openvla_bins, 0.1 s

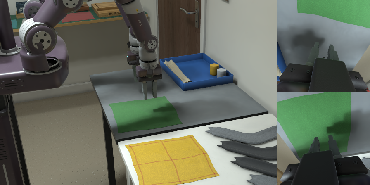R 44 10 1566, 5 90 43, 98 -14 17, 28. L 5 -66 1731, 6 90 43, -97 14 -17, 28. Base. Camera 766, -5 -90 -43

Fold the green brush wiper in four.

128 128 128 128 128 128 76 128 128 128 128 128 128 76 123 110 127
